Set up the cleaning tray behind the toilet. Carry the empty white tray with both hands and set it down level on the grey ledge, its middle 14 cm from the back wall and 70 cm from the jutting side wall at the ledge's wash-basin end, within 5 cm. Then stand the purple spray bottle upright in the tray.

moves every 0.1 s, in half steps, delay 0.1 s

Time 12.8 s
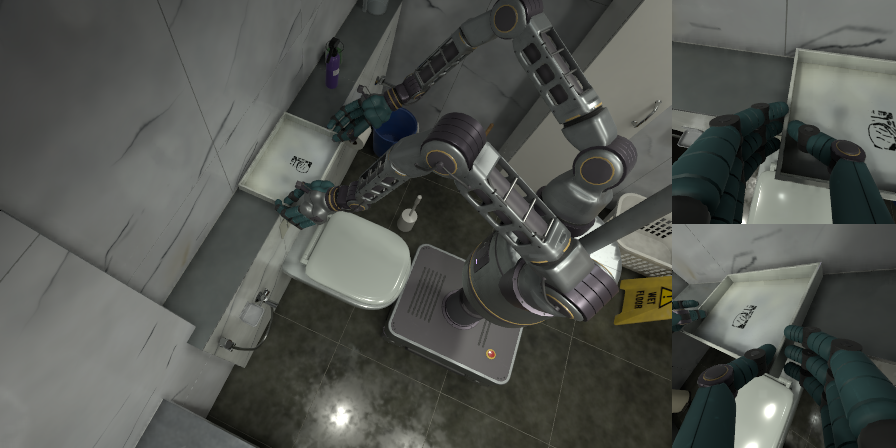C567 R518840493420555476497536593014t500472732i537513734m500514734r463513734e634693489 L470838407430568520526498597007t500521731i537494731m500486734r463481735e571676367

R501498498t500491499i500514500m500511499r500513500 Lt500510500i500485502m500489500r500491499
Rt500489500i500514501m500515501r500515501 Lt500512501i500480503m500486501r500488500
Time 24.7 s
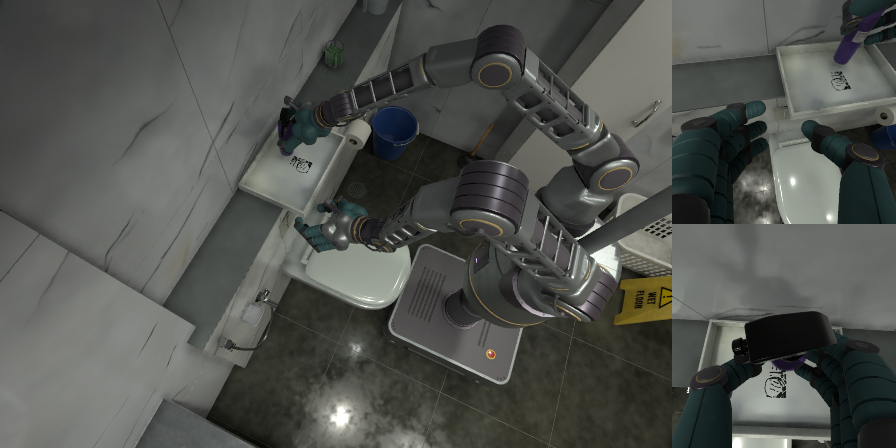C567 R469812466444579525537497593049t500464732i537531733m500541735r463531734e599670422 L496814384441569543557498582060t500545732i537457734m500457735r463457735e573648322

R504532499
R504526501
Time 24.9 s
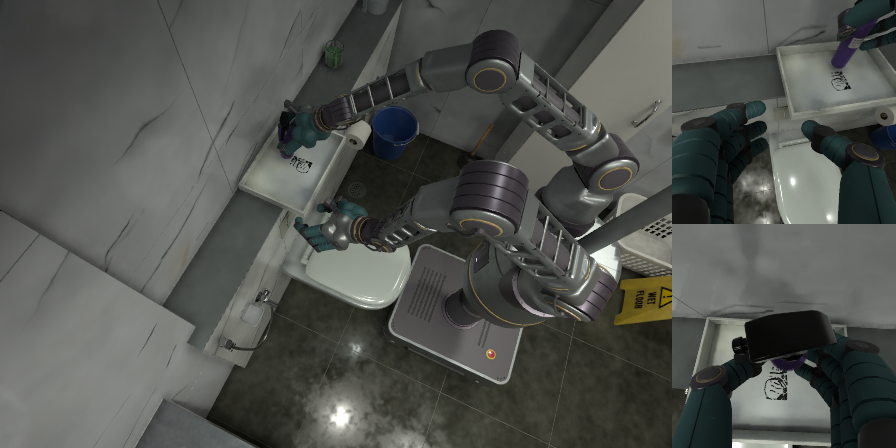C567 R468816466444579524537497593049t500464732i537531733m500541735r463531734e597672421 L496814384441569543557498582060t500545732i537457734m500457735r463457735e573648322

R505512503
R506508498
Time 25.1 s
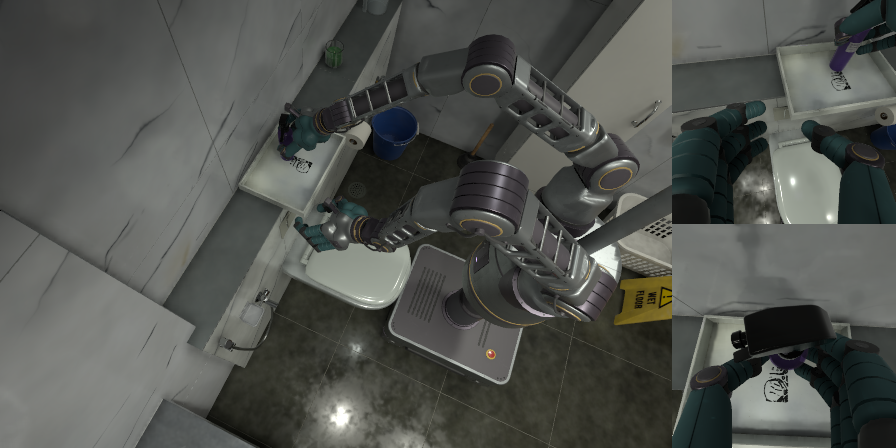C567 R468818466443579525536497593049t500464731i537531733m500541735r463531734e597673420 L496814384441569543557498582060t500545732i537457734m500457735r463457735e573648322

hold
hold
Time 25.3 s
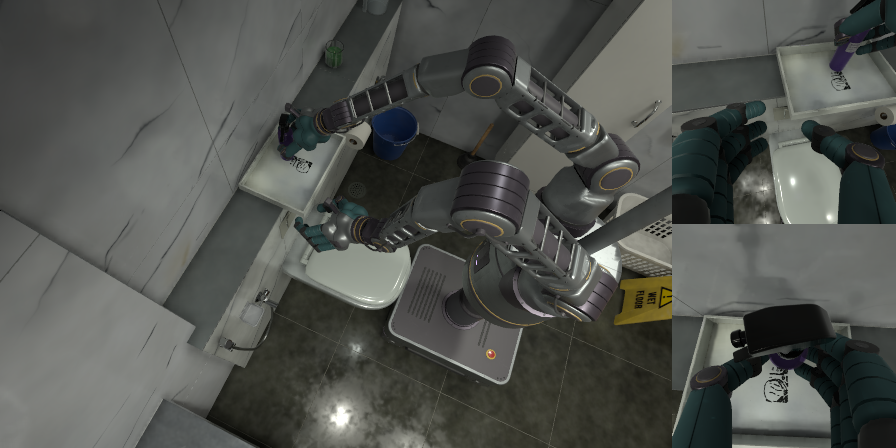C567 R468818466443579525536497593049t500464731i537531733m500541735r463531734e597673420 L496814384441569543557498582060t500545732i537457734m500457735r463457735e573648322

hold
hold
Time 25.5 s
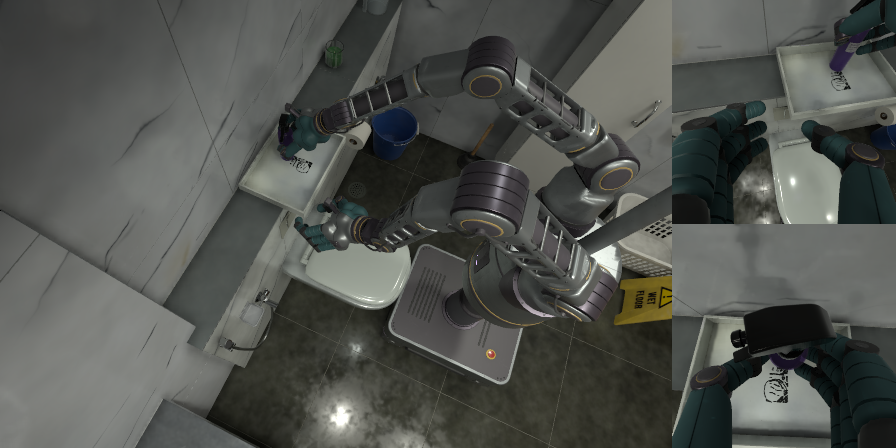C567 R468818466443579525537497593049t500464731i537531733m500541735r463531734e597673420 L496814384441569543557498582060t500545732i537457734m500457735r463457735e573648322

hold
hold
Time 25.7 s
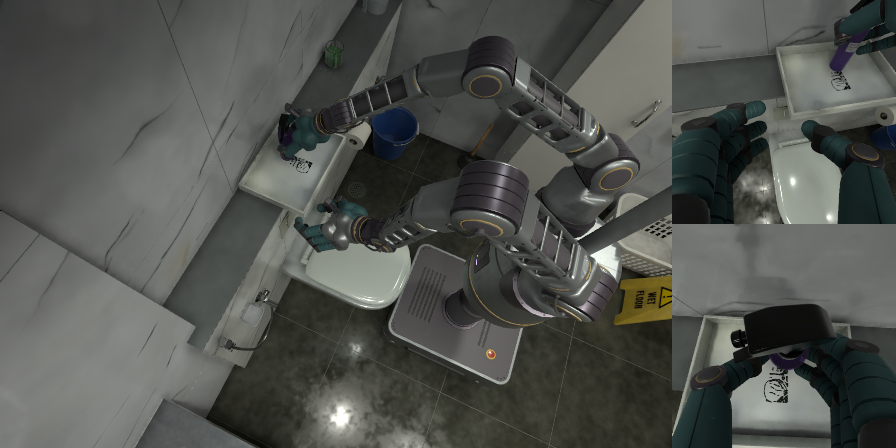C567 R468818466443579525537497593049t500464731i537531733m500541735r463531734e597673420 L496814384441569543557498582060t500545732i537457734m500457735r463457735e573648322

hold
hold
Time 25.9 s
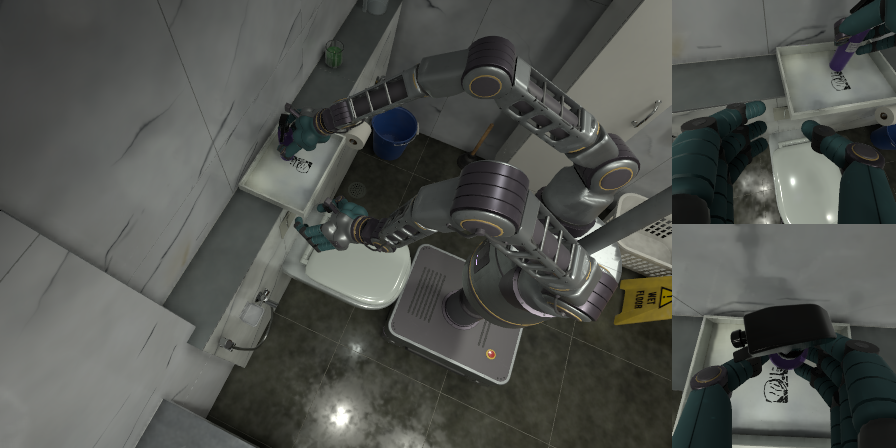C567 R468818466443579525537497593049t500464731i537531733m500541735r463531734e597673420 L496814384441569543557498582060t500545732i537457734m500457735r463457735e573648322

hold
hold
hold
hold
hold
hold
hold
hold
hold
hold
Rm500487497
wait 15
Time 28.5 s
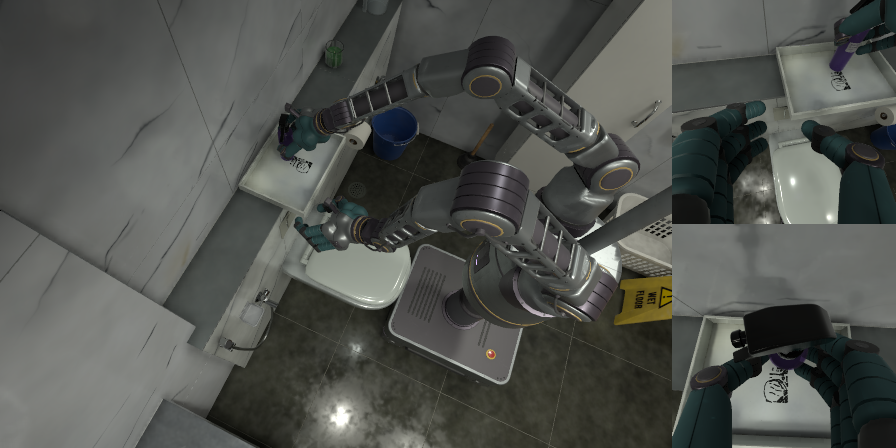C567 R468818466443579525537497593049t500464731i537531733m500541735r463531734e597673420 L496814384441569543557498582060t500545732i537457734m500457735r463457735e573648322

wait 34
R502496501500500500500
hold
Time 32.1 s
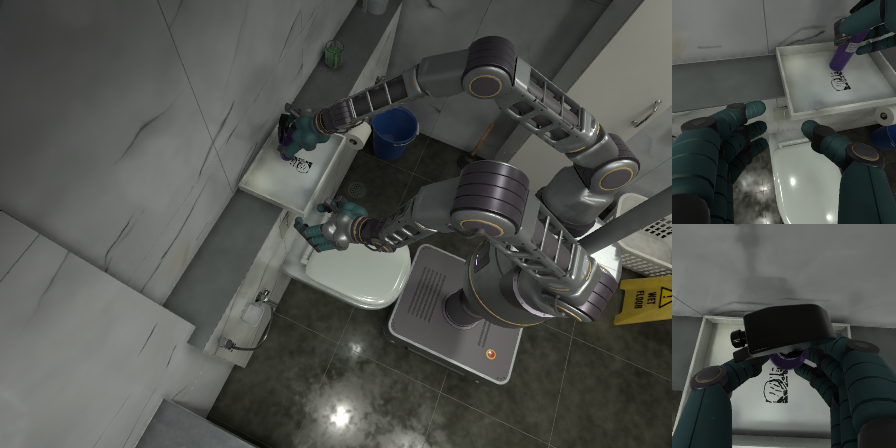C567 R468818466443579525537497593049t500464731i537531733m500541735r463531734e597673420 L496814384441569543557498582060t500545732i537457734m500457735r463457735e573648322

hold
hold
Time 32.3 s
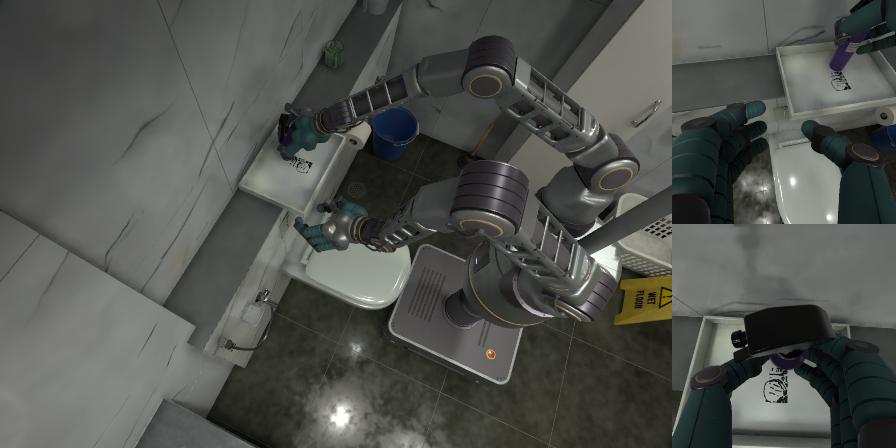C567 R468817466444579525537497593049t500464731i537531733m500541735r463531734e597673420 L496814384441569543557498582060t500545732i537457734m500457735r463457735e573648322

hold
R504494499
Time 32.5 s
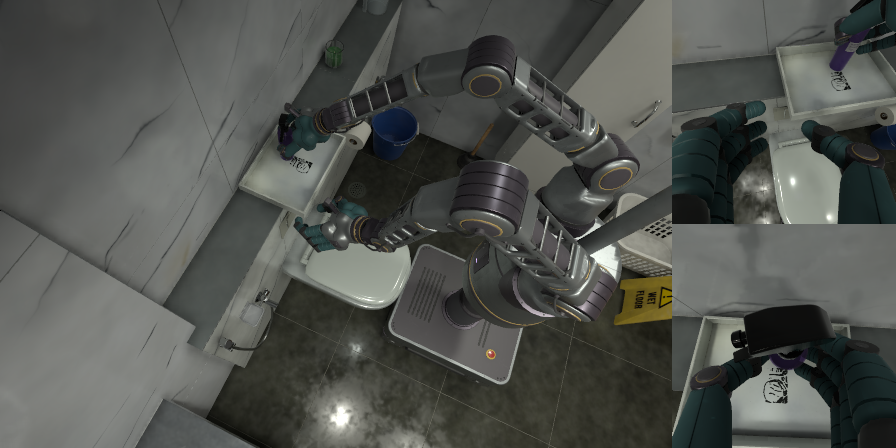C567 R468817466444579525537497593049t500464731i537531733m500541735r463531734e597673420 L496814384441569543557498582060t500545732i537457734m500457735r463457735e573648322

hold
hold
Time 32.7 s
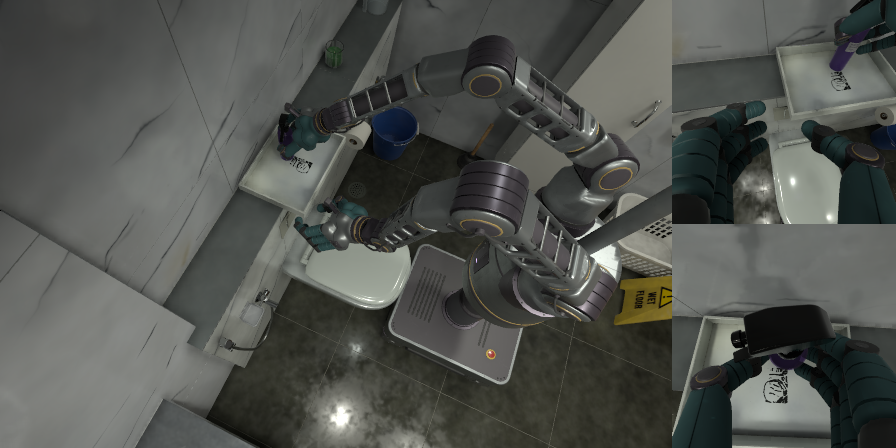C567 R468817466444579525537497593049t500464731i537531733m500541735r463531734e597673420 L496814384441569543557498582060t500545732i537457734m500457735r463457735e573648322

hold
R502496501t500505499m500491498
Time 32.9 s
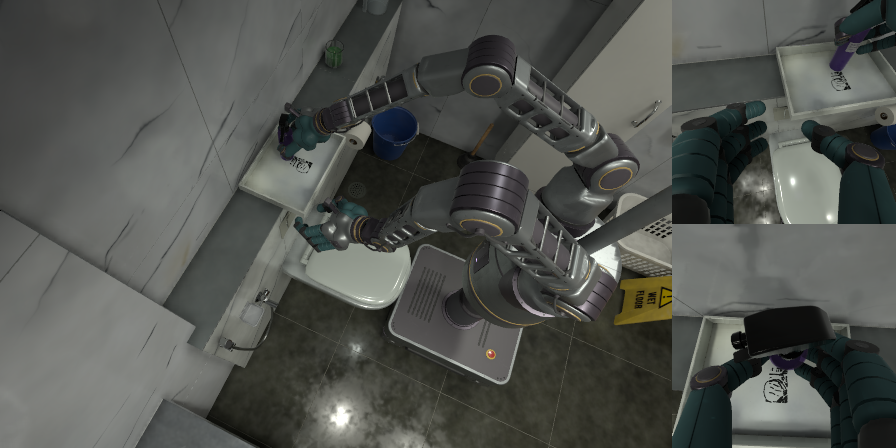C567 R468817466444579525537497593049t500464731i537531733m500541735r463531734e597673420 L496814384441569543557498582060t500545732i537457734m500457735r463457735e573648322

Rt500501500m500497500
Rt500499500i500501500m500501500r500501500
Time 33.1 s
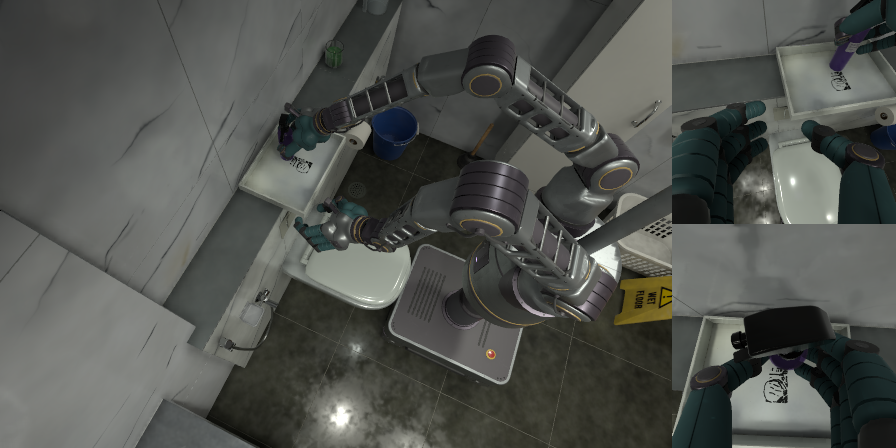C567 R468817466444579525537497593049t500464732i537531733m500541735r463531734e597673421 L496814384441569543557498582060t500545732i537457734m500457735r463457735e573648322

Rt500499500i500502500m500501500r500502500
Rt500498500i500503500m500502500r500503500
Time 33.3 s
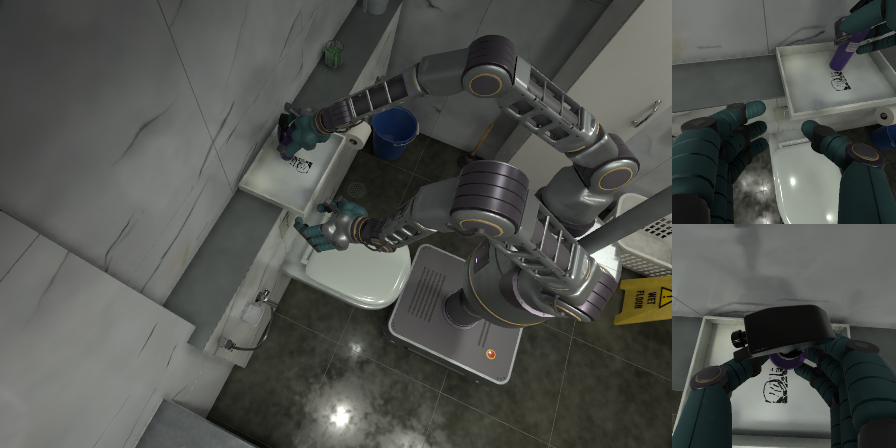C567 R468817466444579525537497593052t500462732i537532733m500542735r463531734e597673421 L496814384441569543557498582060t500545732i537457734m500457735r463457735e573648322

Rt500498500i500503500m500502500r500503500
Rt500493499i500507500m500506499r500509500
